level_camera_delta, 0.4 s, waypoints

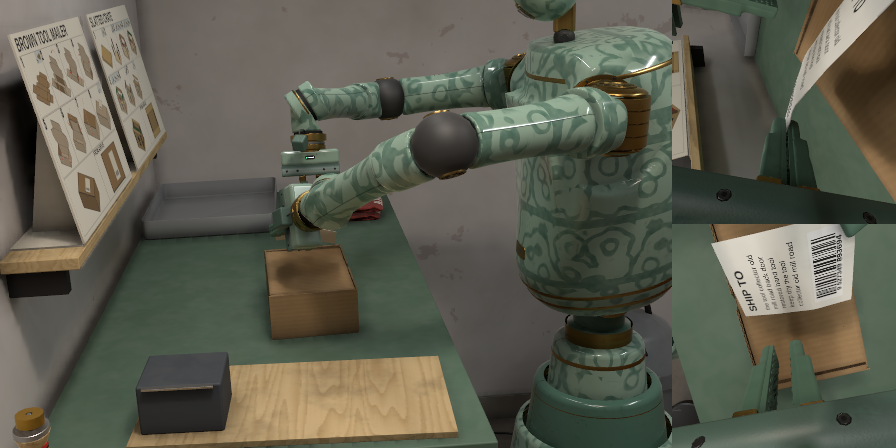R -68 468 1701, 1 97 -24, -100 -1 -7, 13. L -132 469 1599, -50 43 75, 10 89 -45, 0. Base. Camera 641, -1 28 96, 100 5 0

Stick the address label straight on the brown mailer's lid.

R510510460 L505535475500500500500 B500500500
